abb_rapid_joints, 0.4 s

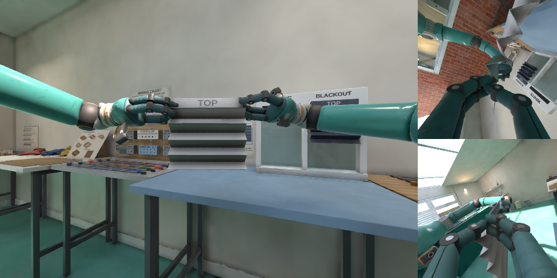R joints 88 49 -38 55 -18 85 -149, 598 -88 1076, -24 96 13, 88 28 -38, 0, tips 0 -8 144, 12 4 145, -12 4 145. L joints 110 67 -93 74 20 73 6, 571 88 1052, -17 -99 4, 90 -17 -40, 0, tips 0 2 142, 12 -1 145, -12 -2 145. Torso joints 386. Base. Head 0 0. Camera 186 0 983, 100 0 0, 0 -100 0
T_ROB_R: MoveAbsJ [88.4,49.1,-38.3,55.3,-18.3,84.8,-148.5], vmax, fine, tool0;
T_ROB_R: g_MoveTo 0.0;
T_ROB_R: Set_thumb [0.0,-7.8,144.1];
T_ROB_R: Set_index [11.5,4.3,145.4];
T_ROB_R: Set_middle [-11.5,4.3,145.1];
T_ROB_L: MoveAbsJ [109.8,67.2,-93.4,73.6,20.5,72.7,6.0], vmax, fine, tool0;
T_ROB_L: g_MoveTo 0.0;
T_ROB_L: Set_thumb [0.0,1.6,142.1];
T_ROB_L: Set_index [11.5,-1.1,144.7];
T_ROB_L: Set_middle [-11.5,-2.0,144.8];
Set_torso [386.3];
Set_base [0.0,0.0,0.0];
Set_head [-0.1,0.1];

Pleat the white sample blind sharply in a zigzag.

T_ROB_R: MoveAbsJ [80.3,60.0,-34.5,77.1,-23.5,64.3,-157.7], vmax, fine, tool0;
T_ROB_R: Set_thumb [0.0,22.6,123.0];
T_ROB_R: Set_index [11.5,-19.7,132.3];
T_ROB_R: Set_middle [-11.5,-18.6,132.1];
T_ROB_L: MoveAbsJ [110.0,66.2,-92.4,72.5,17.1,71.7,-8.9], vmax, fine, tool0;
T_ROB_L: Set_thumb [0.0,-22.9,125.2];
T_ROB_L: Set_index [11.5,21.3,131.0];
T_ROB_L: Set_middle [-11.5,20.3,131.4];
Set_base [0.1,0.1,0.0];
